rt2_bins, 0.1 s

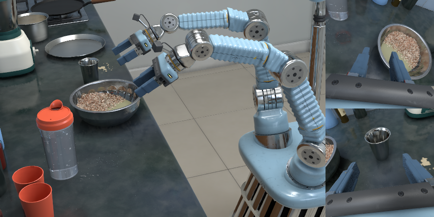R 655 -234 99, 90 -1 -43, -1 -100 0, 94. L 662 164 154, 80 -20 -56, -14 -98 16, 44. Camera 937 1619 876, -20 -86 -48, -96 26 -6

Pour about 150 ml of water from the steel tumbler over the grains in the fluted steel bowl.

0 127 128 128 128 128 128 1 127 128 129 128 128 128 136
